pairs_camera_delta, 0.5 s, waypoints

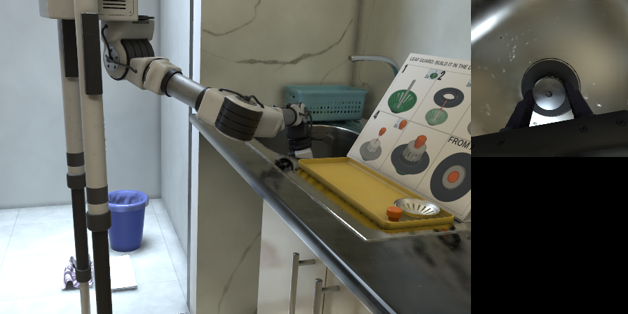R 226 85 1496, 24 94 26, -4 27 -96, 51. Base. Camera 1196, 4 -96 -28

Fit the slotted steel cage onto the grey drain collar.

position x=-1 y=+6 z=+2 grip=+15 | base forward=+0 left=+0 turn_left=+0.0
